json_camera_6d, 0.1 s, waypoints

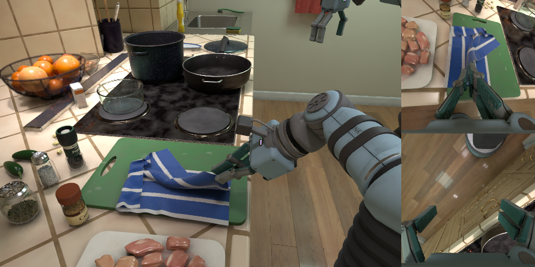R 434 -325 928, 3 83 55, -82 34 -47, 120. L 46 81 536, -61 45 65, 18 -72 67, 2. Camera 1376, -2 -84 -55
{"right": {"position": [0.434, -0.325, 0.928], "rotation": [0.579, 0.436, -0.689, -0.815, 0.336, -0.472], "gripper": 0.120}, "left": {"position": [0.046, 0.081, 0.536], "rotation": [-0.772, -0.524, -0.360, 0.181, -0.724, 0.665], "gripper": 0.002}}

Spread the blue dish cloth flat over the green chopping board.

{"right": {"position": [0.434, -0.325, 0.928], "rotation": [0.579, 0.436, -0.689, -0.815, 0.335, -0.473], "gripper": 0.120}, "left": {"position": [0.065, 0.009, 0.572], "rotation": [-0.736, -0.585, -0.340, 0.254, -0.704, 0.663], "gripper": 0.005}}
